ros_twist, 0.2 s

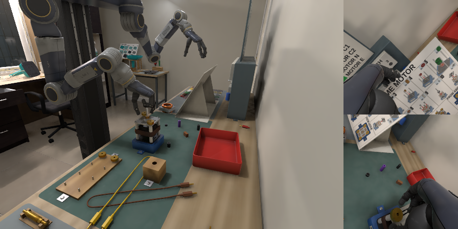R 380 -27 937, 0 0 -100, 61 80 0, 25, tips 15 19 125, 15 74 125, 7 43 74, -10 40 66, -22 39 59. L 331 449 1133, 0 0 -100, -100 0 0, 96, tips 15 12 123, 21 -106 124, 4 -106 125, -13 -107 122, -28 -104 102. Base. Camera 855 -502 1202, -53 75 -39, 81 59 2

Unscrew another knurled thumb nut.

right_twist: {linear: {x: -0.004, y: -0.005, z: 0.002}, angular: {x: 0.00, y: 0.00, z: 0.00}}
right_gripper: {position: 0.025}
right_thumb: {thumb_x: 0.000, thumb_y: 0.000, thumb_z: 0.000}
right_index: {index_x: 0.000, index_y: 0.000, index_z: 0.000}
right_middle: {middle_x: 0.000, middle_y: 0.000, middle_z: 0.000}
right_ring: {ring_x: 0.000, ring_y: 0.000, ring_z: 0.000}
right_little: {little_x: 0.000, little_y: 0.000, little_z: 0.000}
left_twist: {linear: {x: -0.001, y: -0.002, z: 0.001}, angular: {x: 0.00, y: 0.00, z: 0.00}}
left_gripper: {position: 0.096}
left_thumb: {thumb_x: 0.000, thumb_y: 0.000, thumb_z: 0.000}
left_index: {index_x: 0.000, index_y: 0.000, index_z: 0.000}
left_middle: {middle_x: 0.000, middle_y: 0.000, middle_z: 0.000}
left_ring: {ring_x: 0.000, ring_y: 0.000, ring_z: 0.000}
left_little: {little_x: 0.000, little_y: 0.000, little_z: 0.000}
cmd_vel: {linear: {x: 0.000, y: 0.000}, angular: {z: 0.00}}
